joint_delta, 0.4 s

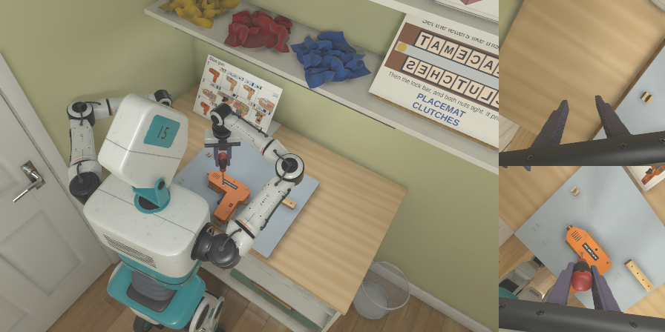R joints 109 18 -91 93 108 -94 44, 430 -36 222, 0 0 -100, 51 -86 0, 32. L joints 99 46 -105 88 -83 82 -107, 515 270 92, 0 0 -100, 53 -85 0, 55. Torso joints 375. Base. Camera -336 -453 1342, 56 22 -79, 42 -91 4

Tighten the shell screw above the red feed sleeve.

R463502548504466466001489 B500500500
